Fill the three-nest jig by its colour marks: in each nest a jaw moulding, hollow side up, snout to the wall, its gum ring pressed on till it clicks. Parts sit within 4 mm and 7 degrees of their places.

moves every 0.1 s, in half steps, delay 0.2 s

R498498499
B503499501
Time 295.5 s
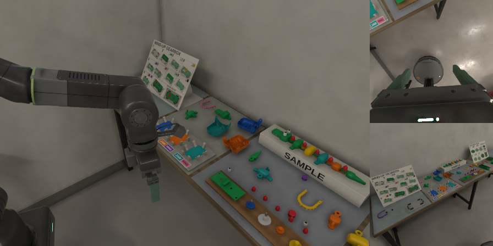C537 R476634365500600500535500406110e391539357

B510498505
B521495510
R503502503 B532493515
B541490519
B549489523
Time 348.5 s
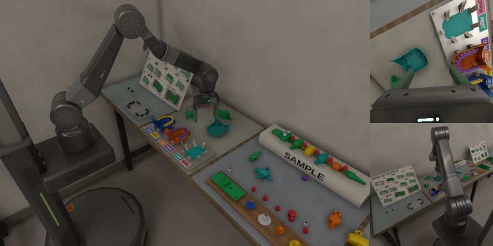C537 R524681498500600500406500466090e452566491

R538504512500586500500
R535508512500578500500
R528512508501560497500
R521514508499540498500
R512512504500520500500
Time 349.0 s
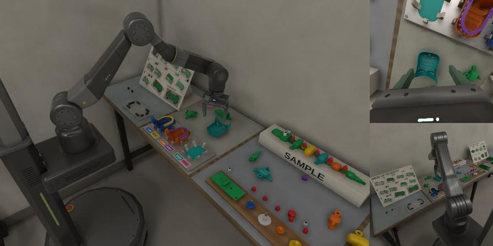C537 R534682502499600500411499545090e458573494

R504510502500508500500
R500504500
hold
hold
hold
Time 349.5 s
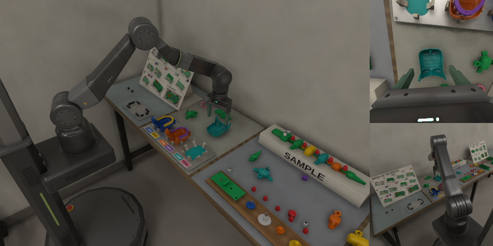C537 R539686503500600500426500567090e461577495

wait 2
R498524501500502500500
R500550500500504500500
R500558500
R500546500
R497534499
R497526499
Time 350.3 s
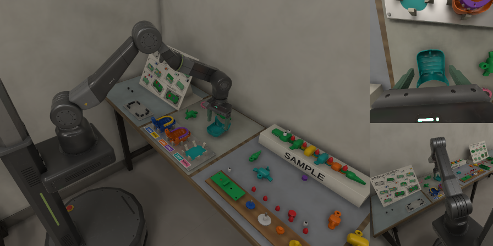C537 R539694503499600500427500568090e464582496

R497512499
R498502501
hold
R498498501502500499480
hold
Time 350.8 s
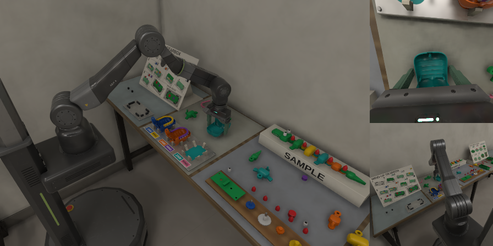C537 R539700503500600500427500568090e466585496

hold
hold
hold
hold
hold
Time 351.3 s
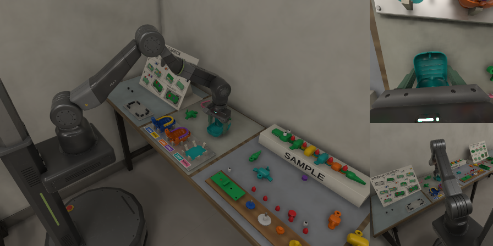C537 R539700503500600500427500568076e466585496

R497498499499500498494
hold
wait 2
R498466501
R496434498500496500500
R488416488500476500500
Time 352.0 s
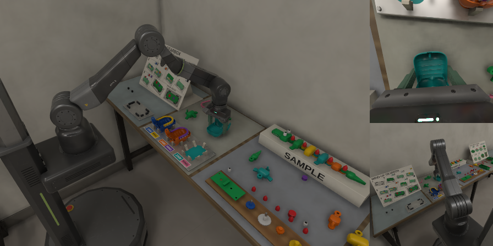C537 R539700503500600500427500568076e466584496

R478420476498452501500
R474438469500430500500
R472460465500416500500
R470478462500410500500
R469486460498410501500
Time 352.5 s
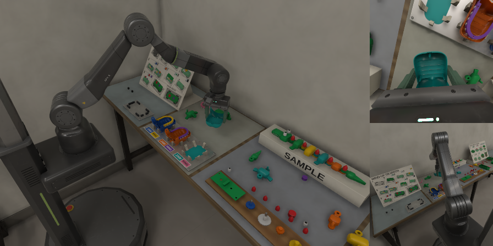C537 R535682498501600500406501534076e458573492

R468492459498410501500
R468496459500410500500
R468498459500408500500
R466498460498408501500
R466498460498410501500
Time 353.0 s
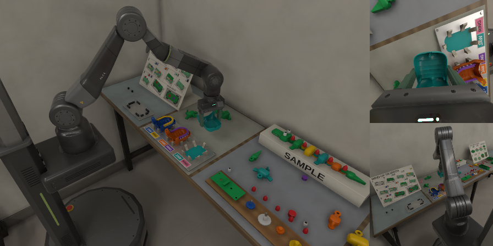C537 R527679487501600500412501453076e453566486

R466498460500410500500
R467500457500410500500
R467502457500410500500
R469506460500408500500
R469510460498410501500
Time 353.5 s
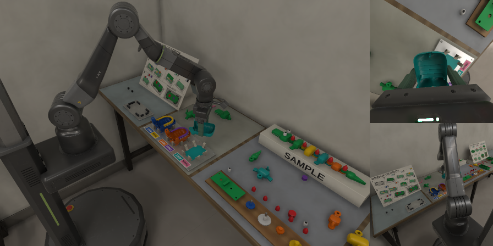C537 R519680476500600500476500403076e449561480

R471516464498414501500
R473520467500422500500
R479524477500440500500
R486526485500462500500
R490522492500480500500
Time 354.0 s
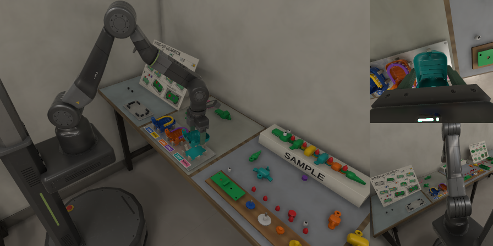C537 R512684466500600500550500414076e447559475

R493512497
R497504502
R498500501
hold
hold
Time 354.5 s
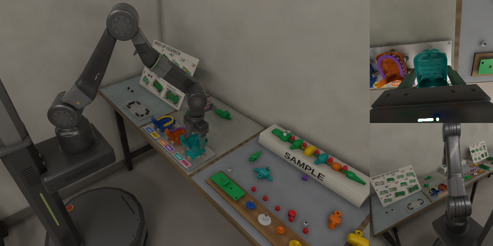C537 R511688465500600500561500421076e449561475

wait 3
R498516501500498500500
R497534502
R497536502
R497526499
R497520499
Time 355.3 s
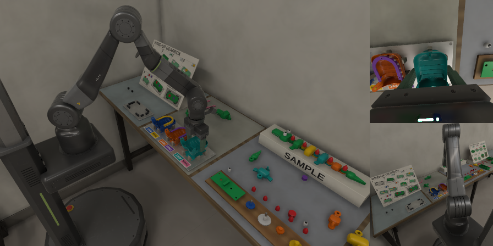C537 R511693465499600500562501421076e452563475

R496520500
R497512502
hold
hold
R497498499500500500515
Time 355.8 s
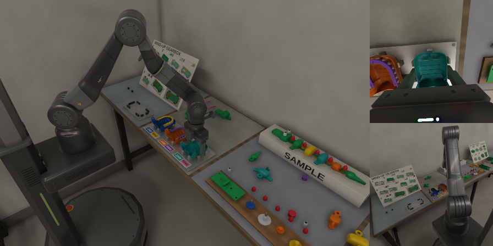C537 R511698465500600500562500421076e455566475

hold
hold
hold
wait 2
R498480501
R498450501
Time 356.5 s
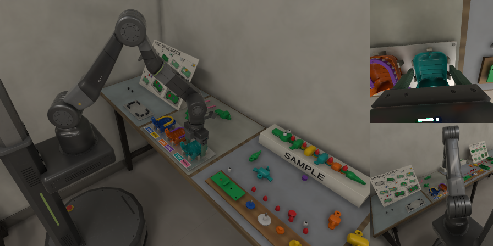C537 R511698465499600500562501421091e455566475

R502426522
R511420557
R521438593500504500492
R529468618500508500500
R532490630500510500500
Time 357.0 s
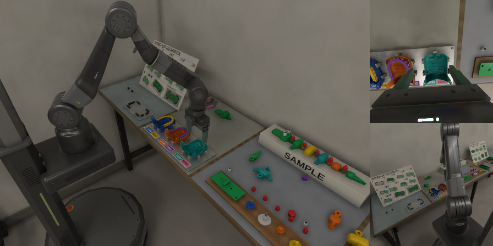C537 R513683473500600500562500421091e448560477

R531498633500512500500
R530500631502512499500
R529500630502512499500
R530498631502512499500
R530498631500510500500
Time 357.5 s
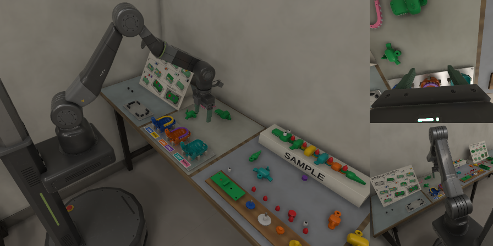C537 R521681504500600500554500416083e449564494

R530498631500510500500
R532500630502512499500
R530504627502512499500
R529514621502510499500
R524524598502506499500
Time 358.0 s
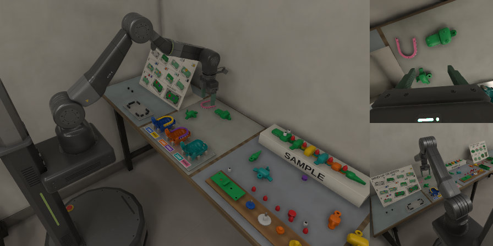C537 R529681539499600500545500411083e453577512

R514534562502504499500
R506530529
R502520511
R501510502
R499504498
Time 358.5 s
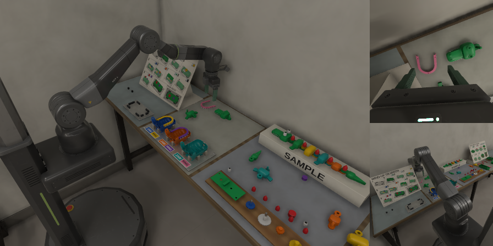C537 R535688561500600500539500408083e457593524

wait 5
R499498498
hold
hold
hold
R491522505
R484546512500502500500
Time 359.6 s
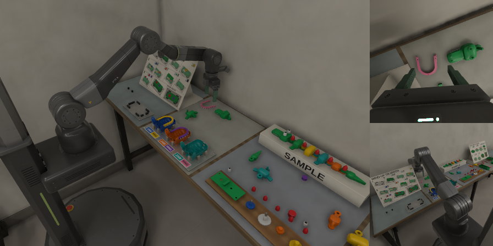C537 R535689561500600500540500408083e458594524

R486556511
R494546506
R497534499
R497522499
R499512498
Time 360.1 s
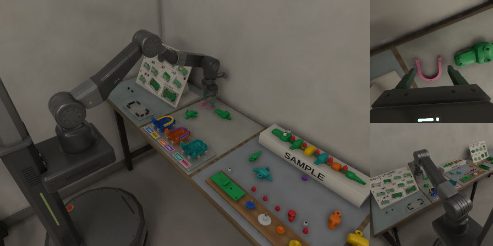C537 R533701563500600500539500408083e459598527

R499508498
hold
hold
R497498499500500500477
hold
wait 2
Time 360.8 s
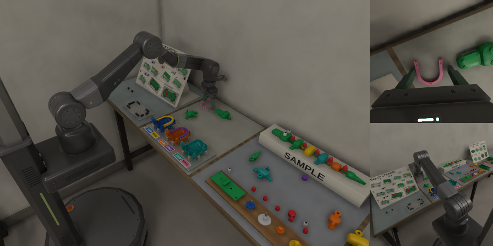C537 R533703563500600500539500408083e459600527

hold
hold
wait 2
R499468498500500500490
R499434494500502500500
R491408470499516498500
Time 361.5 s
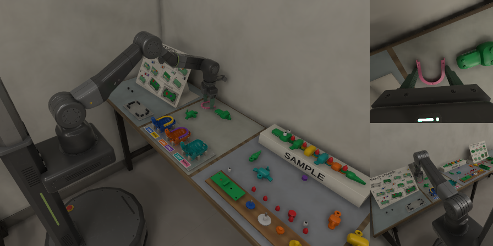C537 R533703563499600500539500408067e459600527

R486406443500534500500
R482430420500560500500
R478466406500580500500
R477488400500590500500
R477494400500592500500
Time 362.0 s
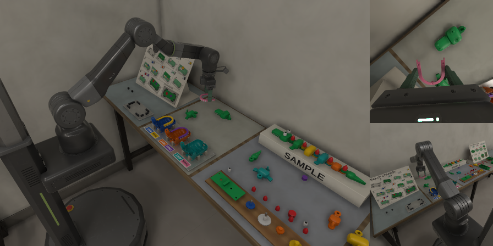C537 R530683550500600500507500400067e454584519

R475498401498592501500
R475500401498592501500
R477498400500592500500
R476498398500590500500
R474498399500590500500
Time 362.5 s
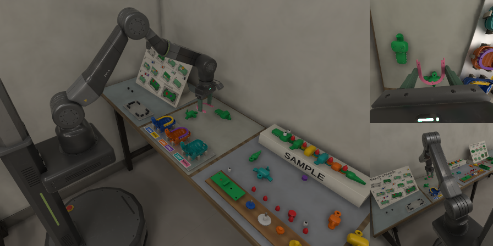C537 R524683523500600500429500429067e451571505

R475498401500592500500
R477498400500592500500
R477498400498592501500
R475498401498592501500
R475500401498590501500
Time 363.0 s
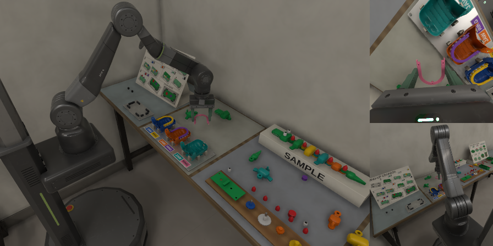C537 R518683496500600501400500506067e449563491

R476502402499586498500
R478506406499576498500
R481510425500550500500
R485512448498526501500
R491512473
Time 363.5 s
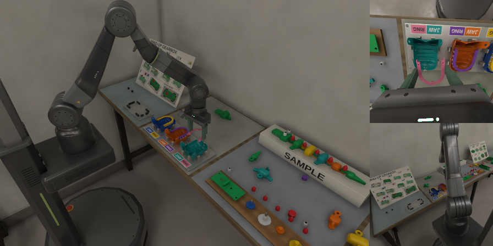C537 R513683472500600500429500570067e447559478

R495510489
R498504497500500500500
hold
hold
R497498502
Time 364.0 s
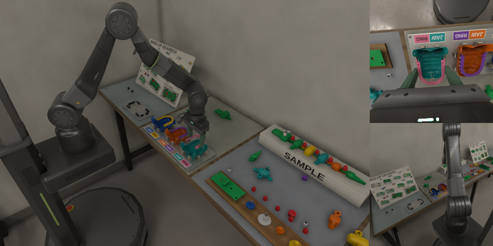C537 R511686465500600500438500578067e449560475

hold
hold
R497498502
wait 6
R497506499
R497516499500502500500
R497520499
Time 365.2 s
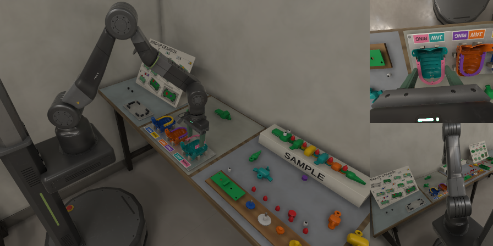C537 R511686465500600500437500578067e448560475

R498518501
R498512501
R497506499
R497504499
R497504499
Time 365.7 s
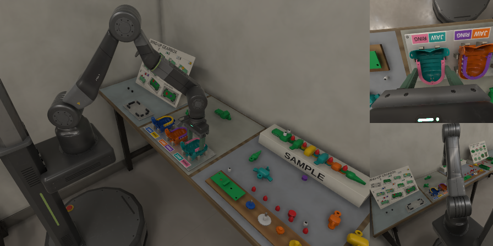C537 R511691465499600500438500579067e451562475

R498506501
R497510502
R497510502500500500500
hold
hold
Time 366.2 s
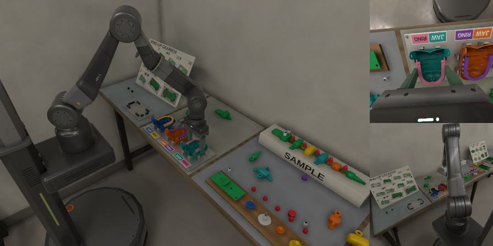C537 R511692465500600500438500579067e452563475

R497504502
R497496502
R497494502
R497492499500498500500
hold
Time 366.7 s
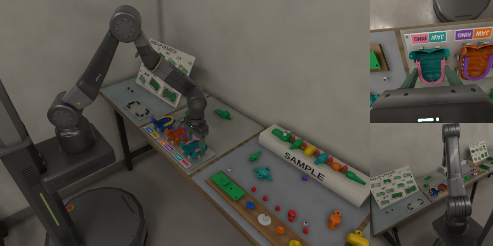C537 R511692465500600500438500579067e451563475

R497500499
R498504501
R498504501
R498506501
R497508499
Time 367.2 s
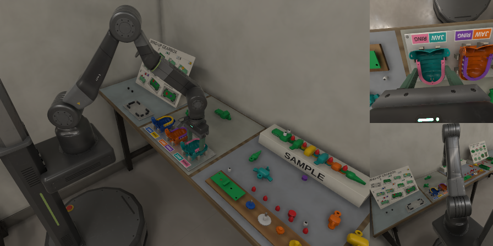C537 R511692465500600500437500578067e451563475

R497506499
hold
hold
R496506500
R496512500
R496520500
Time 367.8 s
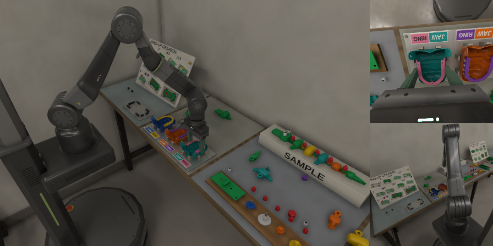C537 R511693465500600500437500578067e452564475

R496526500
R496530500
R496532500
hold
hold
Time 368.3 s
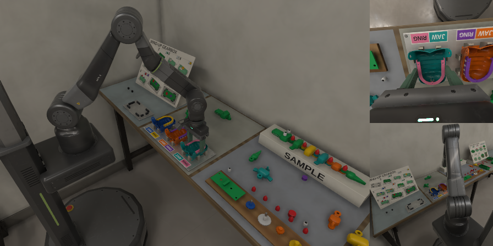C537 R511694465501600500437500578067e453564475

R496522500
R496512500
R496504500
R496496500
R496492500
R496490500
hold
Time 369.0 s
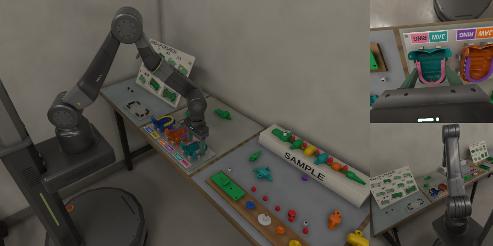C537 R511694465500600500437500578067e452564475

hold
hold
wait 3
R497502499
R497506499500500500515
hold
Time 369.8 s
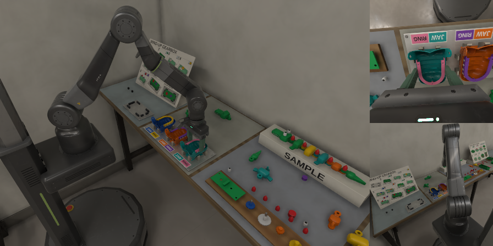C537 R511693465500600500437500578067e452563475

hold
R496500500
hold
hold
R498494501
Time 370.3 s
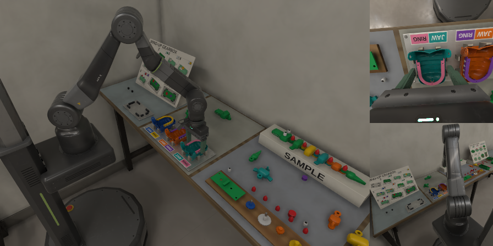C537 R511694465500600500437500578082e453564475

R498474501
R497450499
R493424497
R489408493
R471414480
R457432468
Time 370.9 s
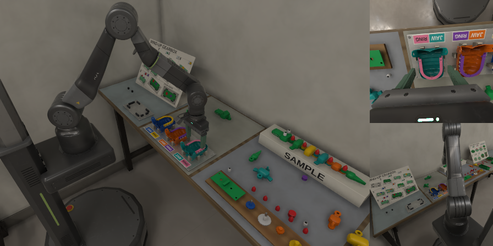C537 R511684465500600500437500578082e447559475

R456460466
R463482473
R478496487
hold
hold
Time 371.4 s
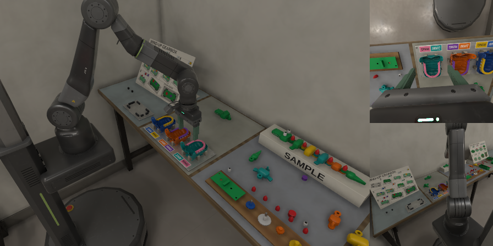C537 R502670458500600500437500578082e434550471

hold
R497498499
hold
hold
R497498499
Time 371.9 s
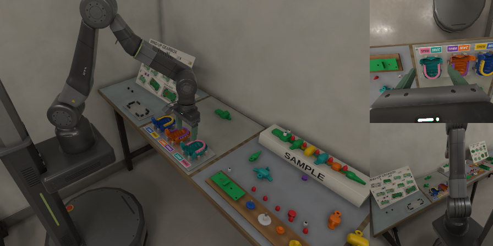C537 R501670457500600500437500578082e433549470

hold
hold
hold
hold
hold
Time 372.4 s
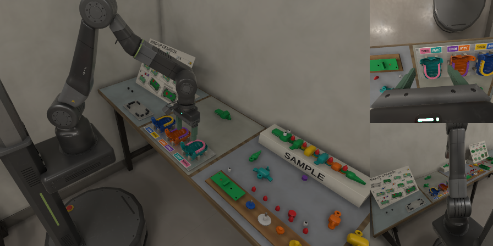C537 R501669457500600500437500578082e433549470

done
